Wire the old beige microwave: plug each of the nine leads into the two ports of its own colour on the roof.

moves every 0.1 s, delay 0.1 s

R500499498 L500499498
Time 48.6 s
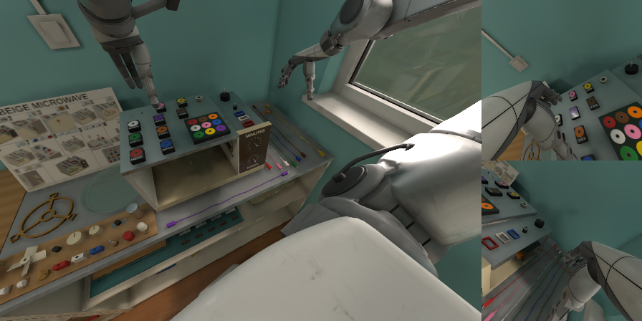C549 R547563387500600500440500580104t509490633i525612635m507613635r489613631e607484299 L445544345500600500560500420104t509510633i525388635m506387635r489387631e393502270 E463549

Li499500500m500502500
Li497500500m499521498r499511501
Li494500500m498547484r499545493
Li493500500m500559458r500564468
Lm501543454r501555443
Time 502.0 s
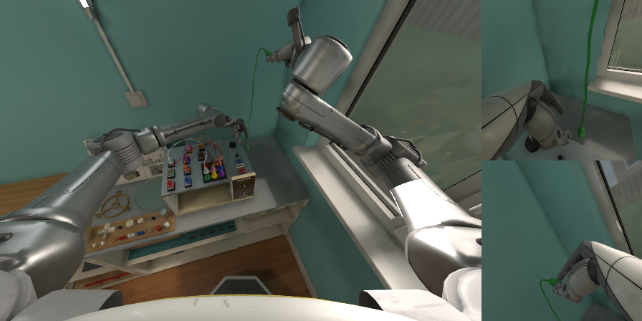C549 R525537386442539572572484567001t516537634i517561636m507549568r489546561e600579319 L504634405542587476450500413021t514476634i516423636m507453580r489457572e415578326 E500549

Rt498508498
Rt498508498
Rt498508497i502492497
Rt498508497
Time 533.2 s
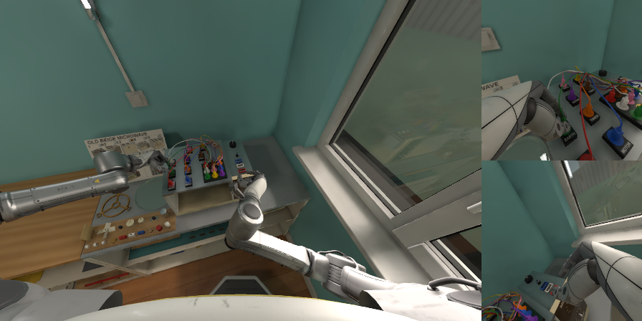C549 R505629345457550575586500550011t515531634i516570636m507547580r489544571e575641263 L416647367550587502500503400002t516462634i517437635m507452572r489454566e353571269 E500549

Li499490500r500502504
Lt500503500i500496500
Li500500501m500500501
Lt500499500
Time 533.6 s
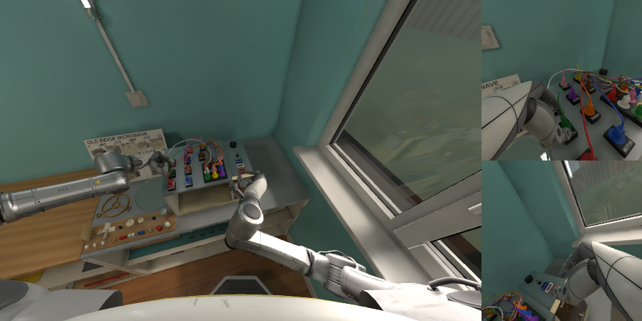C549 R505629345457550575586500550011t515531634i516570636m507547580r489544571e575641262 L416648367550587502500503400016t515472634i516426635m507453579r489456571e353571268 E500549

L501498499
L501496500e500493505
L501491499e499488505
L501488499e499490503
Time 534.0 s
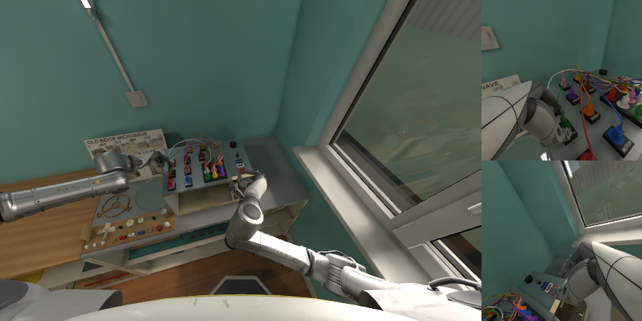C549 R505629345457550575586500550011t515531634i516570636m507547580r489544571e575641263 L416647367549587502500503400015t515471634i516427636m507453580r489456571e353568269 E500549

L501488498e499493501
L501491498
hold
hold
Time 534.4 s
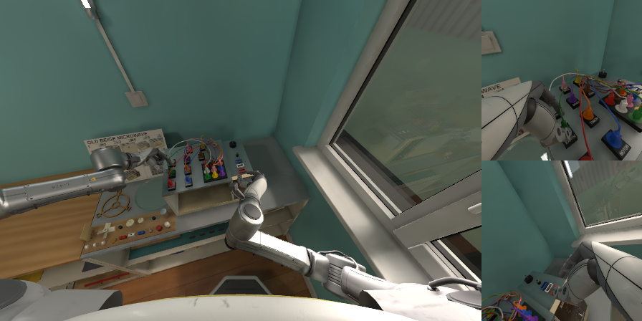C549 R505629345457550575586500550011t515531634i516570636m507547580r489544571e575641263 L416643367549587502500503400015t515471634i516427636m507453580r489456571e352566269 E500549

hold
Lt500497500i500506499
Lt501496500i501507499
hold
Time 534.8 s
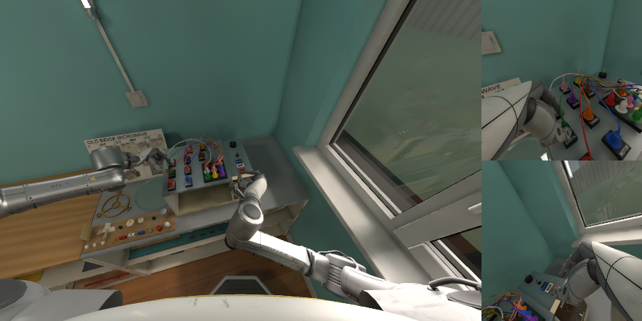C549 R505629345457550575586500550011t515531634i516570636m507547580r489544571e575641262 L416643367550587502500503400010t515469634i517432635m507453580r489456571e352566268 E500549

Lt500497500i500505500
Lt501497500
Li500504500
Lt501496500i501504500
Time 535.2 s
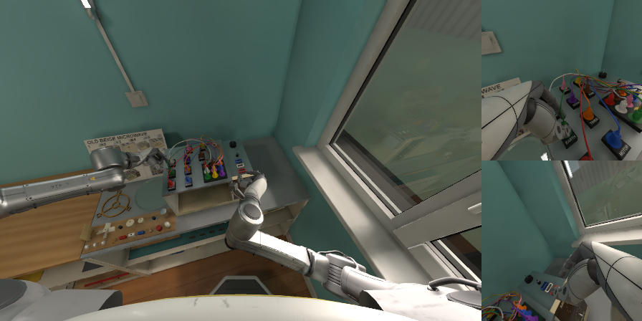C549 R505629345457550575586500550011t515531634i516570636m507547580r489544571e575641262 L416643367550587502500503400004t516465634i517436635m507453580r489456571e352566269 E500549

hold
Lt500497500i500502500
Lt501497500
Lt500501500i500501500
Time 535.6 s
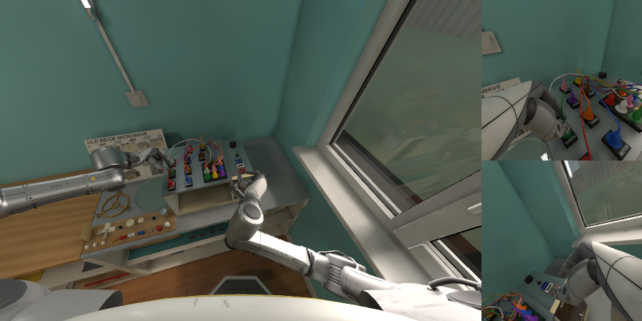C549 R505629345457550575586500550011t515531634i516570636m507547580r489544571e575641262 L416643367550587502500503400000t517461634i517439635m507453580r489456571e352566269 E500549

Lt500493498i501509497m500500499r500500499
Lt502483494i504519493m500500496r500500497
Lt503472488i505527486
Lt503472488i505527486m500500497r500500497
Lt502474489i502524487m500500497r500500497
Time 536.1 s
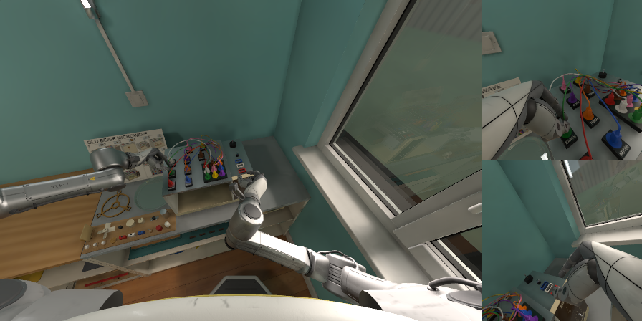C549 R505629345457550575586500550011t515531634i516570636m507547580r489544571e575641262 L416643367550587502500503400000t517459633i520445634m507453576r489456568e352566269 E500549

Lt502481493i502517492m500500497r500500497
Lt501489496i501510496m500500497r500500497
Lt500493498i500507498m500500497r500499497
Lt500494498i501505498m500500497r500499497
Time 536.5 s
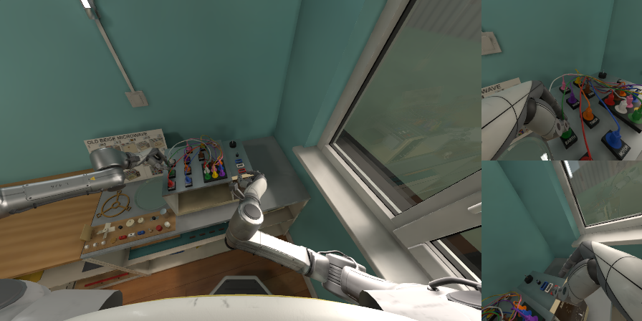C549 R505629345457550575586500550011t515531634i516570636m507547580r489544571e575641263 L416643367550587502500503400000t517459633i518444634m507453573r489456565e352566269 E500549

L501503498t500495498i501505498m500500497r500499497
L500510497t500494498m500499497r500499498
L500516496t500493498i501507498r500499499
L500520496t501488496i502511496
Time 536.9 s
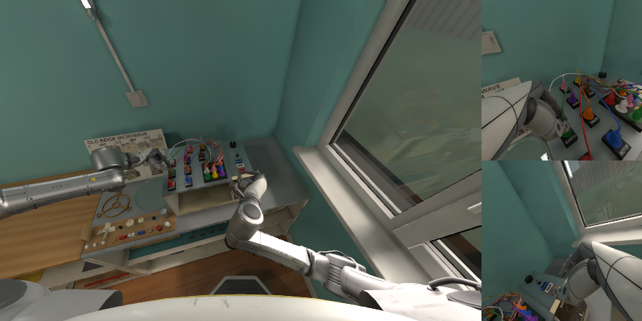C549 R505629345457550575586500550011t515531634i516570636m507547580r489544571e575641263 L416644367550587503500503400000t517460633i518444634m507452569r489455561e352568269 E500549

L500522496t502481493i503517493r500499500
L498519496t502478492i503520491
L497515497t502479492r500499499
L498508498t502480493i504519492m500500499
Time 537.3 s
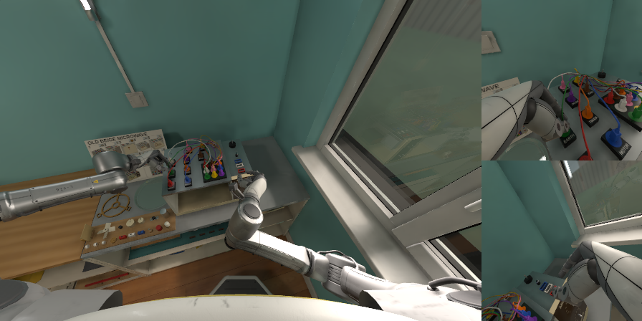C548 R504629346456550575586500550011t515531634i516570636m507547580r489544571e574641264 L415645368550586504500505400000t517458633i518445634m507452569r489454561e351569270 E500549

L499504499t501483494i502516493
Lt501486495i502513494
Lt501490497i502509496
Lt500493498i501506498
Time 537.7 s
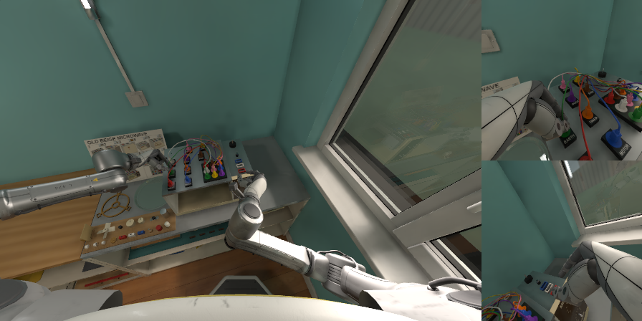C549 R504629345457550575586500550011t515531634i516570636m507547580r489544571e575641263 L416645368550587502500503400000t517459633i518445635m507452568r489453560e352568269 E500549

Lt500494498i501506498
L499504499t500496499i500504499m500500501r500501501
L499503499t499504500i499494500m500499504r500502505
L499502499t497513501i498483501m499501509r500500507
L499500499t497516501i498480501m499502510r500502509
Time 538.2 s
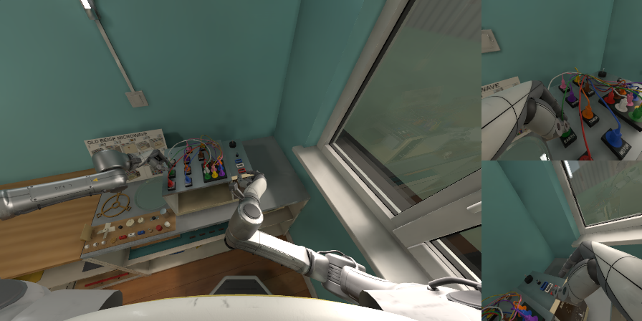C549 R504629345457550575586500550011t515531634i516570636m507547580r489544571e575641263 L416645368550587502500503400000t517460633i518441635m507451570r489455563e352568269 E500549

Lt497516500i498482500m500501507r500502507
Lt499508500i500492500m500501504r500502504
L503496498t500502500i500498500m500500502
L502494498i500501500
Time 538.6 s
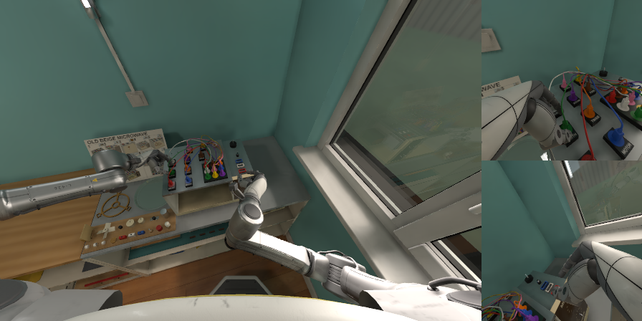C549 R505629345457550575586500550011t515531634i516570636m507547580r489544571e575641262 L416645367550587502500503400023t514477634i516422636m507453579r489457571e353568268 E500549

L501488499
L501480499
L501471499
L501465498
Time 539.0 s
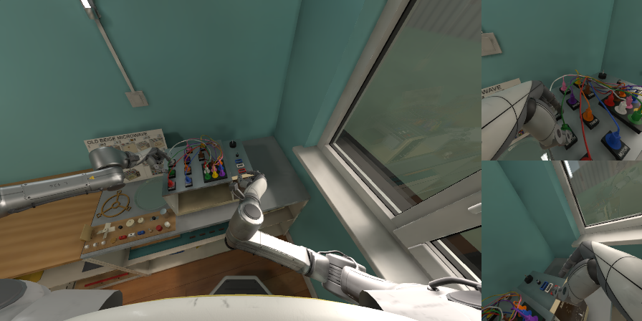C549 R505629345457550575586500550011t515531634i516570636m507547580r489544571e575641262 L416639367549587502500503400022t514476634i516423636m507453580r489457571e351562268 E500549

L505462499500501500500
L511462499499502500500
L523468500499505500500
L536476501500509501500
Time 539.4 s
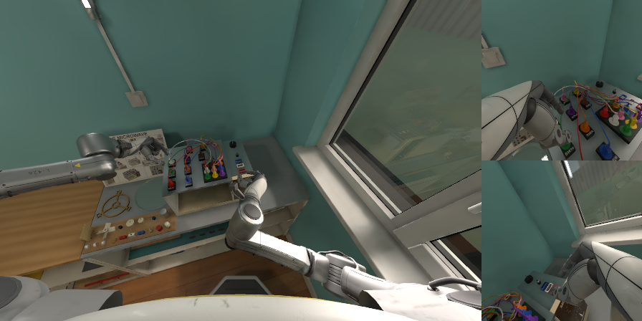C549 R505629345457550575586500550011t515531634i516570636m507547580r489544571e575641263 L419623367550587501498502400022t514476634i516423636m507453580r489457571e351552270 E500549

L547485501500511501500e510496527
L553488502499512500500e513502531
Re500498503 L554492502499512500500e516506533
L553496501500512500500
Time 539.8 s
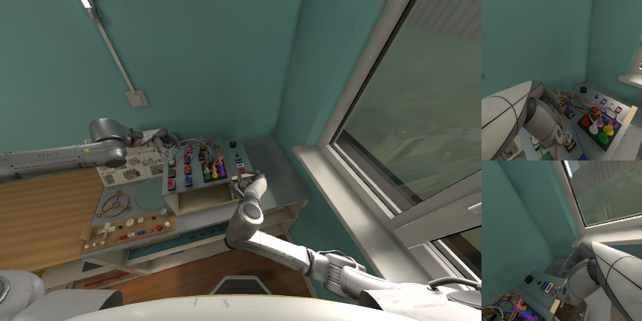C549 R505629345457550575587500550011t515531634i516570636m507547580r489544571e575641263 L439618368549587492482501402022t514476634i516423636m507453580r489457571e356553282 E500549

L549502500500511500500
L545507500500511500500
L543511501500510500500
L543513501500510500500
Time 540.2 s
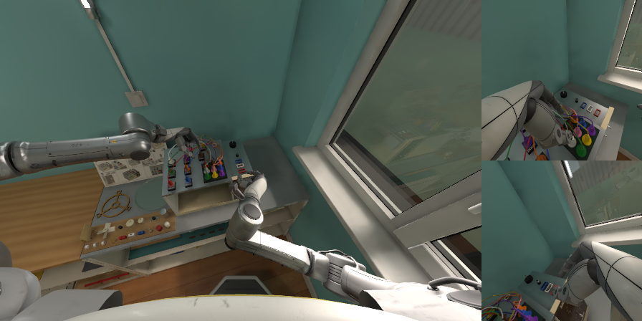C549 R505629345457550575586500550011t515531634i516570636m507547580r489544571e575641263 L461620369546587483464501407022t514476634i516423636m507453580r489457571e364558295 E500549

L542513501500509501500
L541512501500509501500
L535509500500507500500e524508524
L524507499500505500500
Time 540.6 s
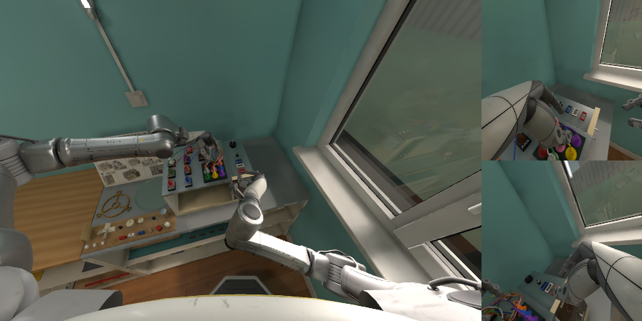C549 R504629345457550575587500550011t515531634i516570636m507547580r489544571e575641263 L476625369543587477453500412022t514476634i516423636m507453580r489457571e374563305 E500549

L514503499500503500500
L506501499
hold
hold
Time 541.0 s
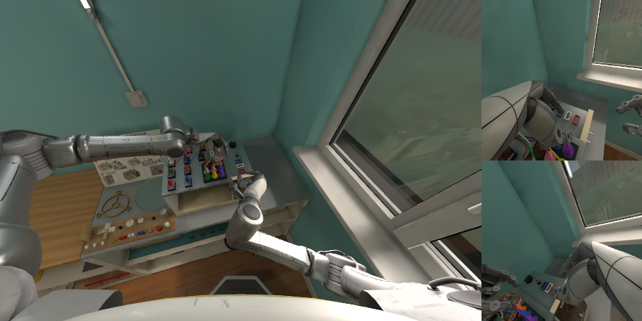C549 R504629345457550575586500550011t515531634i516570636m507547580r489544571e575641263 L480627369542587475450500414022t514476634i516423636m507453580r489457571e377564308 E500549

hold
L500503497t501496500i500504500
L498508494t501495500i500505500
L496515492t501495500i500505500
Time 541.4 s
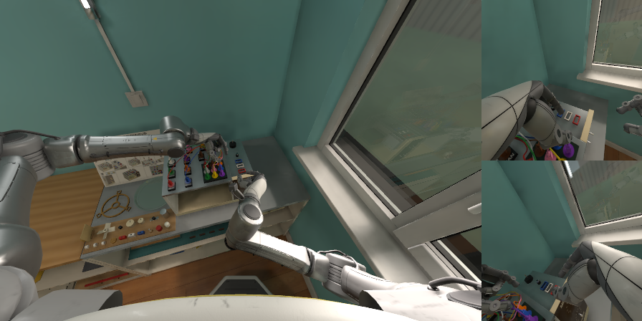C549 R504629345457550575586500550011t515531634i516570636m507547580r489544571e575641263 L480628369542587475450500413019t515474634i516424636m507453580r489457571e376565307 E500549

L495520490t501496500i500505500
L495522491t501493498i501508498
L497520494t500499500i500502500
L500518497t500498499i500504499
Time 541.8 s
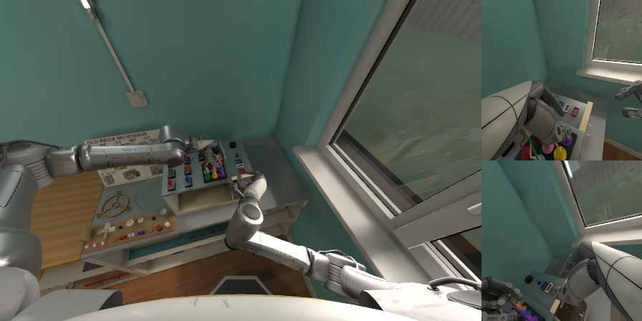C549 R504629345457550575586500550011t515531634i516570636m507547580r489544571e575641263 L478637366542587475450500413008t516467633i517432635m507453580r489457571e375571304 E500549

L501515498t500489497i501512497m500500498r500500498
L502511498t500501500i499500500m500500501r500500501
L501506499501500500500t500493498i501507498m500500499r500500499
L501502499t499507502i499492502m500500501r500500501
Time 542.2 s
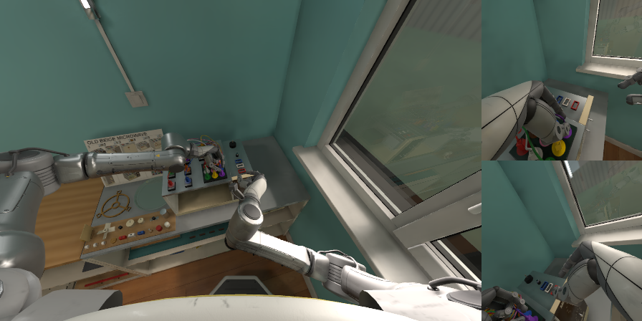C549 R504629345457550575586500550011t515531634i516570636m507547580r489544571e575641263 L478643365542587475450500413002t516463632i517437634m507453580r489457571e376574304 E500549

hold
hold
hold
Lt501497500i500502500
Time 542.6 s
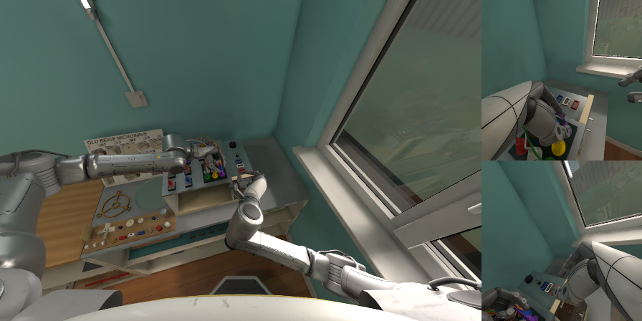C549 R504629345457550575586500550011t515531634i516570636m507547580r489544571e575641263 L478643365542587476450500413010t515468634i517432635m507453580r489457571e376575304 E500549

Lt501495500i500504500
hold
Lt500497500i500504500
Lt500497500i500504500
Li500504500
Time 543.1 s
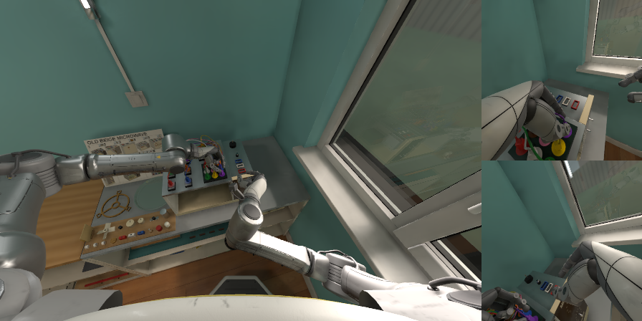C549 R504629345457550575586500550011t515531634i516570636m507547580r489544571e575641263 L478643365542587476450500413002t516463634i517436635m507453580r489457571e376575304 E500549

Lt500497500
Li500503499
Lt501489497i502512496m500500498r500500498
Lt502478492i504522491m500500496r500500497
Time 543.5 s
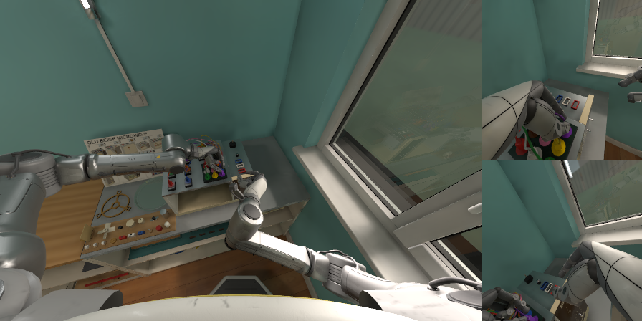C549 R504629345457550575586500550011t515531634i516570636m507547580r489544571e575641263 L477643365542587476450500413000t517460634i518440635m507453580r489457571e376575304 E500549

Lt503473487i505525487r500500497
Lt502479491i504520491m500500497r500500497
Lt501485494i502514494m500500497r500500497
Lt500492497i501508497m500500497r500500497
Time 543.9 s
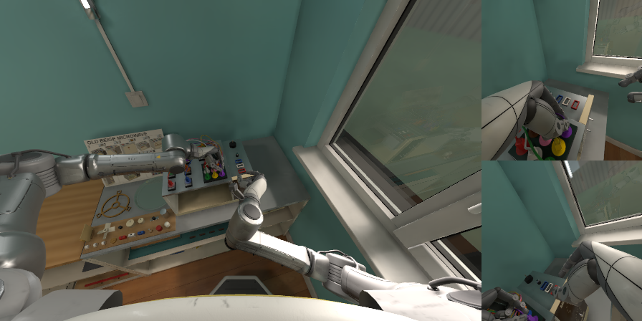C549 R504629345457550575586500550011t515531634i516570636m507547580r489544571e575641263 L478643365542587476450500413000t517456633i518444634m507453576r489457567e376575304 E500549

Lt500497499i501503499m500500497r500499498
Lt500496499
L500503498t500495499r500499499
L499509497t500495499r500499499
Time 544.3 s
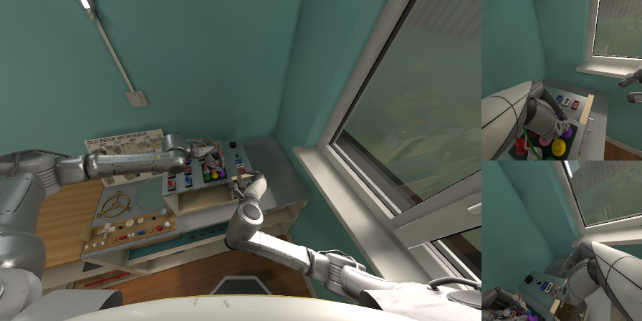C549 R504629345457550575586500550011t515531634i516570636m507547580r489544571e575641263 L477643365542587476450501413000t517458634i518443635m507453572r489456565e376575304 E500549

L499515497t500495499
L498519497t500495499
L498518497t500493498i500507498
L498517497t500495498i500506498
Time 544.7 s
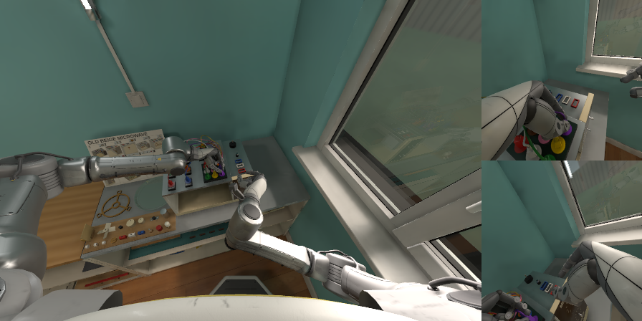C548 R504629345457550575586500550011t515531634i516570636m507547580r489544571e575641264 L477646366543587477450502414000t517458634i518441635m507453572r489455564e376577304 E500549

L500513498t500495498m500500501r500500501
L502506500t500495499
L502502500t500495499r500501502
Lt500494499m500500502
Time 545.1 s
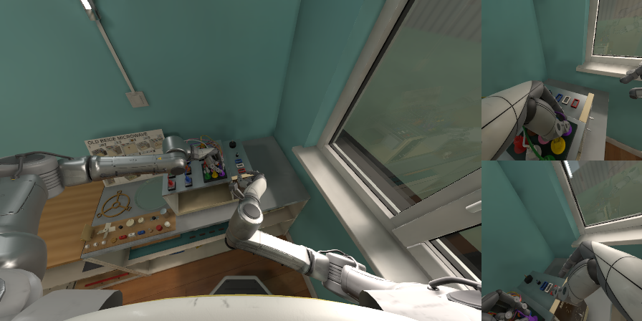C549 R504629346457550575586500550011t515531634i516570636m507547580r489544571e575641264 L477645366542587476450501414000t517460634i518442635m507453573r489455565e376576304 E500549

Lt501493498
L501503498t501493498r500500501
Lt501493498
Lt500495499i500503499m500500501r500500501
L501502499t499503500i499494501m500500502r500500502
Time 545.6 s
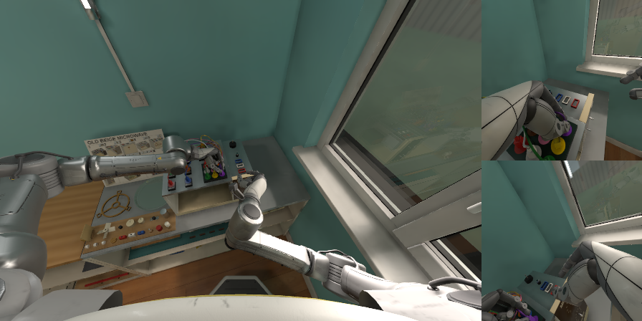C549 R504629345457550575586500550011t515531634i516570636m507547580r489544571e575641263 L477645366542587476450501413000t517460634i518442635m507453575r489456567e376576304 E500549

L501501499t498512500i499484501m500501504r500501504
L501500499t498515500i499482501r500501504
Lt498515500i499485500m500500502
L502498498t499507500i499493500m500499502
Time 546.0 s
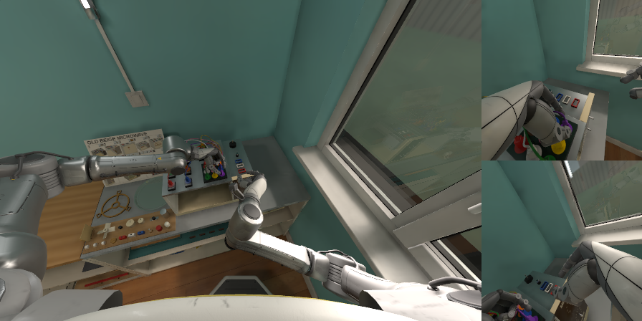C549 R504629345457550575586500550011t515531634i516570636m507547580r489544571e575641263 L477645365542587476450500413018t515474634i517425636m507454579r489457571e376576303 E500549

L502495497
L501490498
L501482499t500499500i500501500e499485505
L501474499
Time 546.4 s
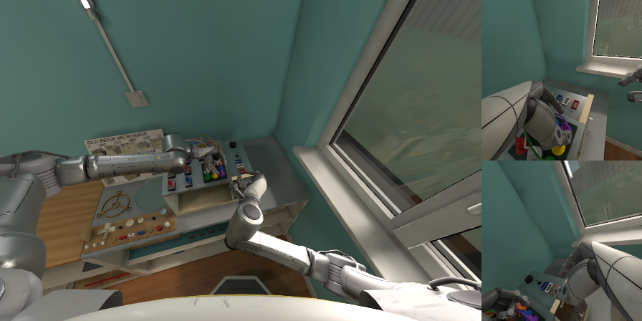C549 R504629345457550575586500550011t515531634i516570636m507547580r489544571e575641263 L477640365542588476450500413022t514476634i516422636m507453580r489457571e375573304 E500549

L501466499
L501459498
L496458497500499500500
L488462494499498500500
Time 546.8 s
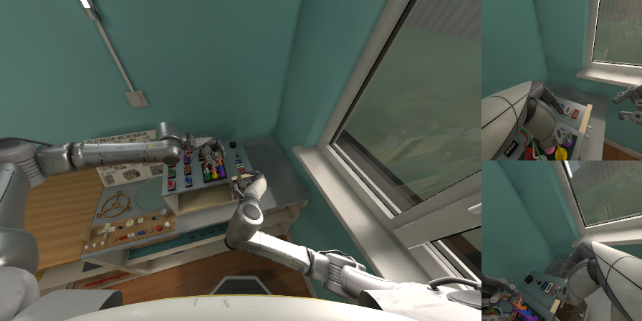C549 R504629345457550575586500550011t515531634i516570636m507547580r489544571e575641263 L476626365542588477451501413021t514475634i516423636m507453580r489457571e372563303 E500549

L476471490499495500500
L462483487500492500500
L452492484500491500500
L448495482500490500500
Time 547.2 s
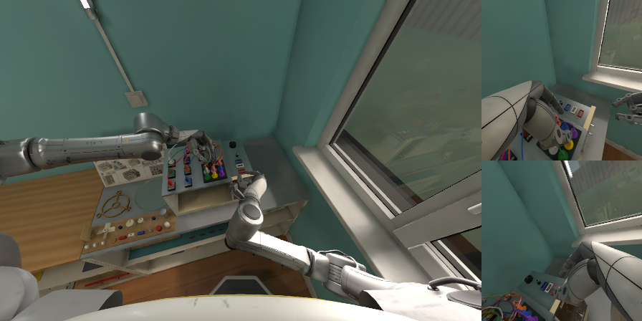C549 R504629345456550575586500550011t515531634i516570636m507547580r489544571e575641263 L462617361544588481460501408021t514475634i516423636m507453580r489457571e361555291 E500549

L448497482500490500500e475480458
L449498484499490500500
L448499487499490500500
L447500491500489500500
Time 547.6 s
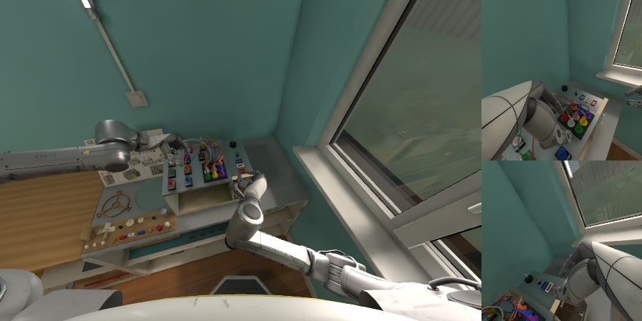C549 R505629345457550575586500550011t515531634i516570636m507547580r489544571e575641263 L439616355547587488475500403021t514475634i516423636m507453580r489457571e352546273 E500549

L446502494500489500500
L445503495500490500500
L446503496499490500500
L447503496499490501500
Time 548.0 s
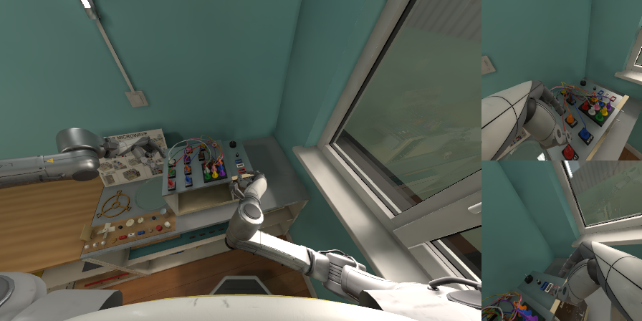C549 R505629345457550575586500550011t515531634i516570636m507547580r489544571e576641263 L415617354549587495490500401021t514475634i516423636m507453580r489457571e349538260 E500549

L456502496500491501500
L469501497500494501500
L483500498500497501500
hold
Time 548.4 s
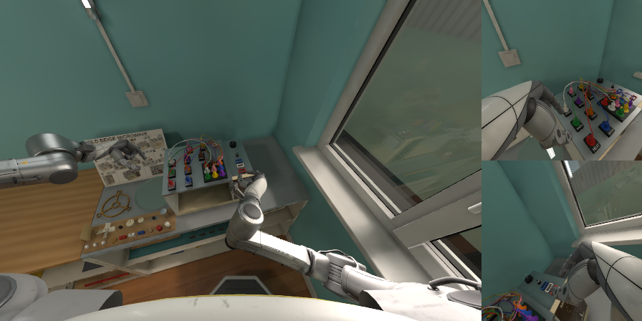C549 R505629345457550575586500550011t515531634i516570636m507547580r489544571e576641263 L400618353549587500499500400021t514475634i516423636m507453580r489457571e348533254 E500549

hold
L502499499500500500500
hold
hold
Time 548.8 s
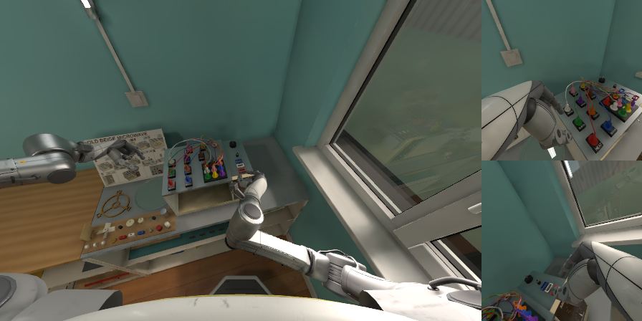C549 R505629345457550575586500550011t515531634i516570636m507547580r489544571e576641263 L400618353549587500500500400021t514475634i516423636m507453580r489457571e348533254 E500549

hold
R505499499500499500500t500497500i500503500
R511499500500497500500t499494500i500507500
R519500501500494500500t499493500
R526499502500492500500e539490498
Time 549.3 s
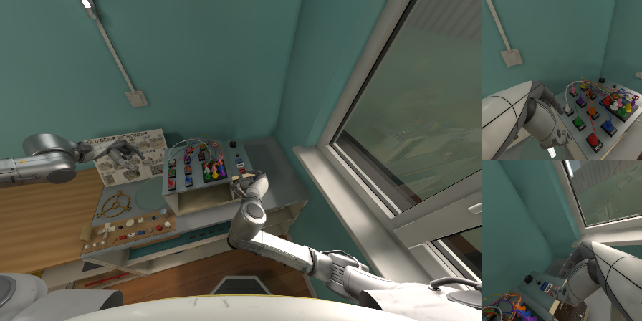C549 R507629345454550573585500553017t515528634i517574636m507547580r489544571e582640262 L400618353549587500500500400021t514475634i516423636m507453580r489457571e349533254 E500549

R530499502500491500500e547486497
R531499502501490500500e549483495
R530500502501490500500e548481494
R528499502500491500500e544480494
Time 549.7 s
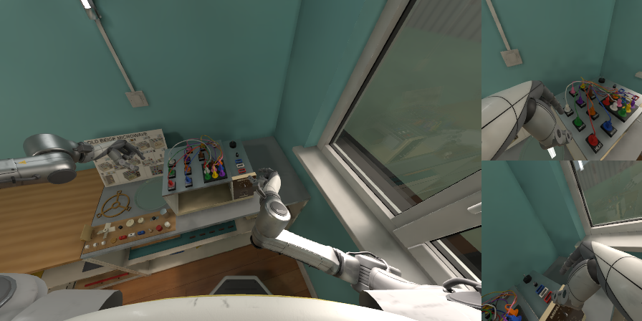C549 R519629347445550567577499564021t514524634i516577636m507547580r489544571e602634260 L400618353549587500500500400021t514475634i516423636m507453580r489457571e348533254 E500549

R521499501500493500500e532483496
R513499500500496501500e520489497
R506499499
R503499499
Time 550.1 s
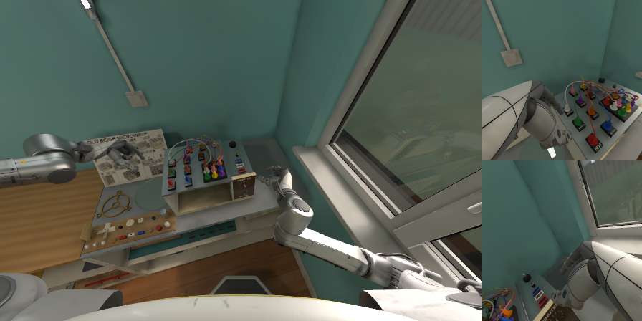C549 R526629347439550561571500571021t514524634i516577636m507547580r489544571e612628258 L400618353549587500500500400021t514475634i516423636m507453580r489457571e348533254 E500549

hold
hold
hold
hold
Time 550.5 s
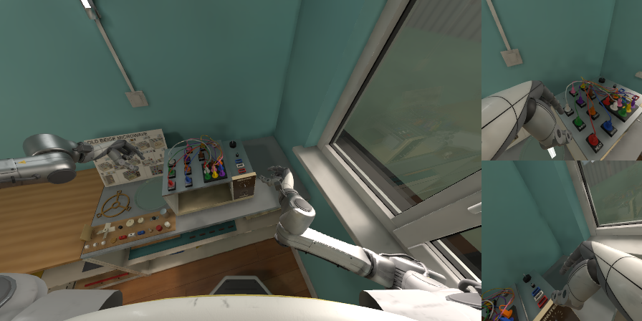C549 R526629347439550562571500570021t514524634i516577636m507547580r489544571e612628258 L400618353549587500500500400021t514475634i516423636m507453580r489457571e348533254 E500549

hold
hold
hold
hold
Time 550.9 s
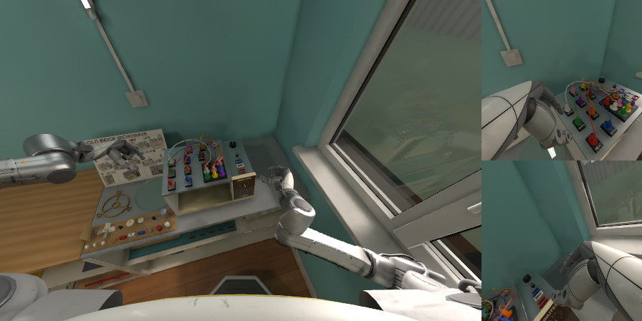C549 R526629347439550562571500570021t514524634i516577636m507547580r489544571e612628258 L400618353549587500500500400021t514475634i516423636m507453580r489457571e348533254 E500549

hold
hold
hold
hold
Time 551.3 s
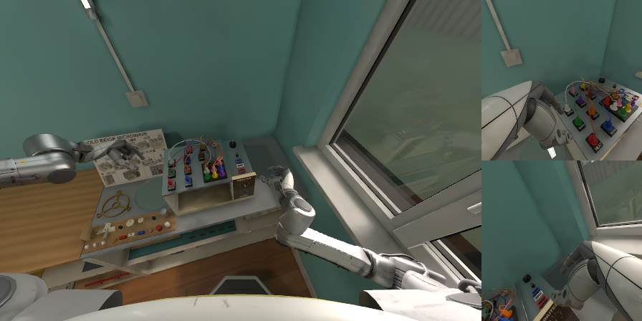C549 R526629347439550562571500570021t514524634i516577636m507547580r489544571e612628258 L400618353549587500500500400021t514475634i516423636m507453580r489457571e348533254 E500549

done
